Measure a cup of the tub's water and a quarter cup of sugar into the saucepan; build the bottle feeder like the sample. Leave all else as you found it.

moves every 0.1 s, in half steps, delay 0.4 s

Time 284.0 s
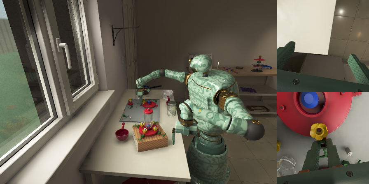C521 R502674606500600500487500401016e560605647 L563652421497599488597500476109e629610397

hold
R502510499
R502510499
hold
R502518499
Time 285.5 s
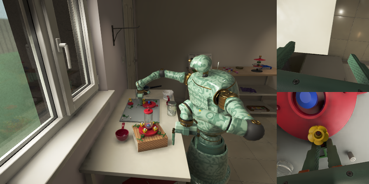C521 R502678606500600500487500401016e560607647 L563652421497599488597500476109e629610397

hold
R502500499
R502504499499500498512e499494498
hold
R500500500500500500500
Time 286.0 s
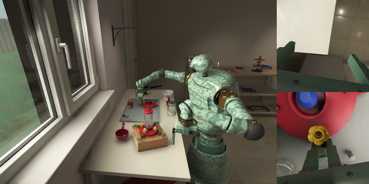C521 R502677606500600500487500401016e560607647 L563652421497599488597500476109e629610397

hold
R499496498
R492478486501500502500
R480460468500498506500
R464462440501494512500
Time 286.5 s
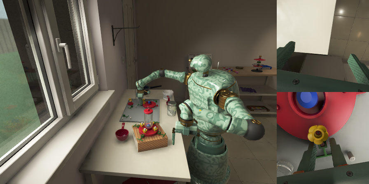C521 R502677606500600499487499401028e560606647 L563652421497599488597500476109e629610397

R448474413502494514500
R438484399501492516500
R435488396501492518500
R434492394501492518500
R434494392499492519500
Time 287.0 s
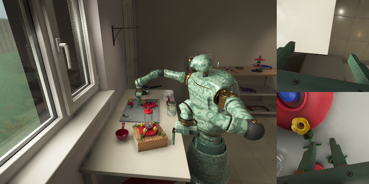C521 R498671599495600500489499401028e556604643 L563652421497599488597500476109e629610397

R434496392500492521500
R434498394500492521500e470506396
R434500394499492519500
R433502396499492519500
R441510411501494518500
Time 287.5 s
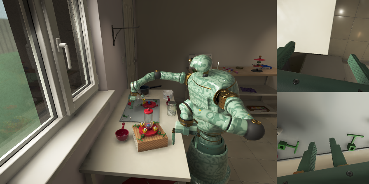C521 R478668568479598500497499400028e543604620 L563652421497599488597500476109e629610397

R452514428501494516500
R474510460
R490504488
hold
hold
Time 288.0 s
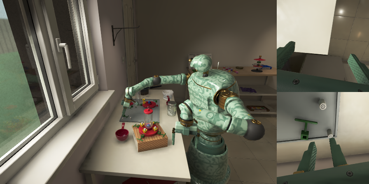C521 R463669544465594499503500400028e538609589 L563652421497599488597500476109e629610397

hold
hold
hold
R501498502
hold
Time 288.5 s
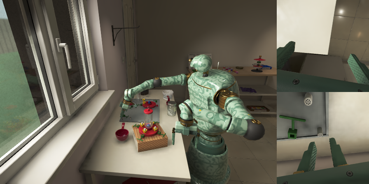C521 R459671538462592498505500400028e539611581 L563652421497599488597500476109e629610397

hold
R507510502
R511522503
R507526504
R504522501
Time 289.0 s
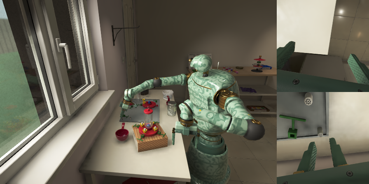C521 R459671539462592498505500400028e539611582 L563652421497599488597500476109e629610397

R502514499
R502506499500500500479
hold
hold
hold
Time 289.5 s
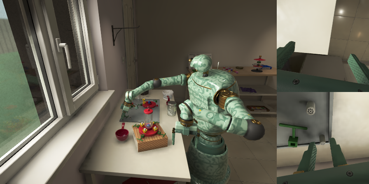C521 R461676539462592498505500400028e539614584 L563652421497599488597500476109e629610397

R500494500
R501468502
R505440505
R516414518500504500500e497442540
R530404533500508500500
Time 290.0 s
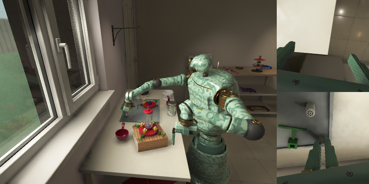C521 R461677539462592498505500400010e539614583 L563652421497599488597500476109e629610397

R549412557500514500500
R565430575500518500500
R577450588501520498500
R581466593501522498500
R584478597501522498500
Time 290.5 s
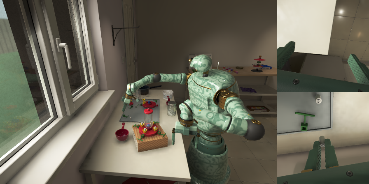C521 R465658544461592499501500400010e538603592 L563652421497599488597500476109e629610397

R584488599501522498500
R583496601499524498500e552480595
R583504601499524498500
R581514600501524498500
R577526601501524498500
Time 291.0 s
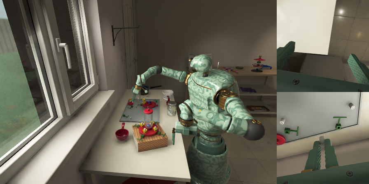C521 R483647565461592506484500401010e546591621 L563652421497599488597500476109e629610397

R563544596501522498500
R548560588501518498500
R520570563501512498500
R497566534
R492540515500502500500
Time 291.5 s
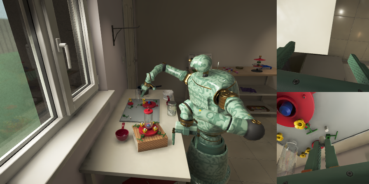C521 R506650594463592514462499407010e562591645 L563652421497599488597500476109e629610397

R497512505
hold
hold
R500500500
hold
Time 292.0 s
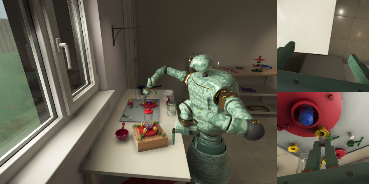C521 R509665605465592517455500411010e569600654 L563652421497599488597500476109e629610397

R500500500
hold
hold
hold
R501504498
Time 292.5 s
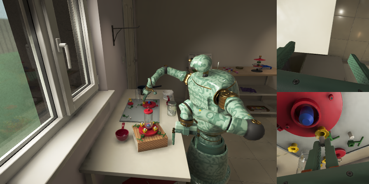C521 R509665606465592517455500411010e569600654 L563652421497599488597500476109e629610397

R503510497
R504516499
R502516499
R500520500
R502524499
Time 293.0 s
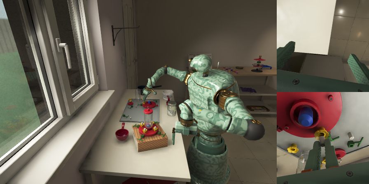C521 R509666605465592517455500411010e569600654 L563652421497599488597500476109e629610397

R502522499
hold
hold
R502506499
R502494499
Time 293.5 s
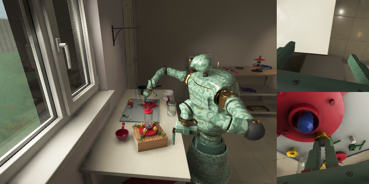C521 R509669605464592518455500411010e568601653 L563652421497599488597500476109e629610397

R502492499
hold
L502498499
hold
hold
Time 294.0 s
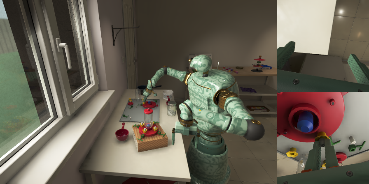C521 R509669605465592518455500411010e568601653 L563652421497599488597500476109e629610397

hold
hold
R502496501
hold
hold
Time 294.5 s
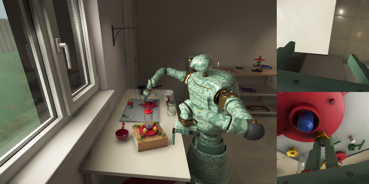C521 R509668605465592517455500411010e568601654 L563652421497599488597500476109e629610397

hold
R500502500
R500504500500500500514
hold
R502500499
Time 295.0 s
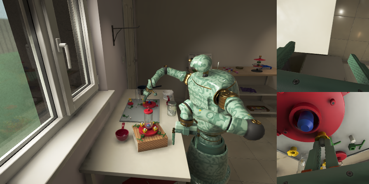C521 R510668605465592517455500411010e569601654 L563652421497599488597500476109e629610397

hold
R501496498500498500500
R498474492501488496500
R491454484502472491500
R472462481504452484500
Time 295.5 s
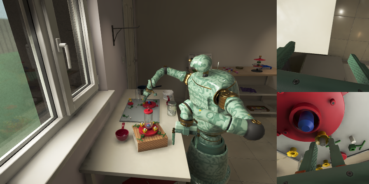C521 R509668605465592517455500411024e568601654 L563652421497599488597500476109e629610397

R453482480505438480509e474484476
R441496484504430478500
R438502487505428480500
R438508488505428480500
R437510491505428480500
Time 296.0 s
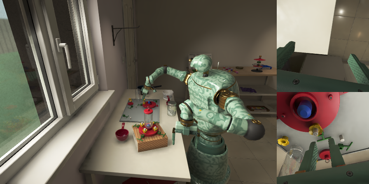C521 R505662602470595511480505402024e567599652 L563652421497599488597500476109e629610397

R436516493505428480500
R436524495505430480500
R446538499505440482500
R458546499504452486500
R478534502503472495500
